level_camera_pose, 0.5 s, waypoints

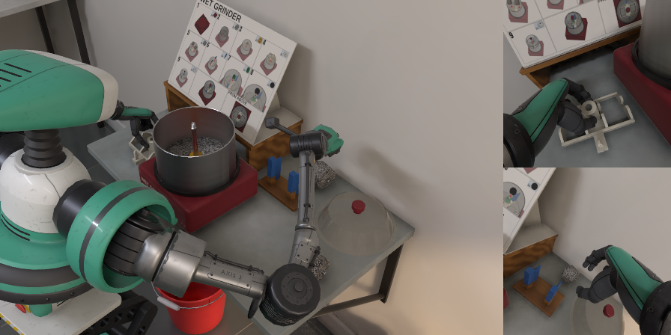R 159 866 1020, -3 95 32, 57 -25 79, 43, tips 15 18 124, 23 76 126, 7 75 125, -10 40 66, -22 39 60. L -296 1000 1242, 31 92 -22, -73 9 -68, 26, tips 15 -23 124, 24 -65 125, 6 -64 125, -10 -40 63, -21 -39 56. Base. Camera 1050, 0 67 75, 100 0 0
R540717505497595532557475579043t500500500i500500500m500500500r500500500l500500500 L426750561531592478427509432026t500500500i500500500m500500500r500500500l500500500 B500500500

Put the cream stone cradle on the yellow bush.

L426747561531592478427509432011t501484496i499507498m500506497r500500495l500500497
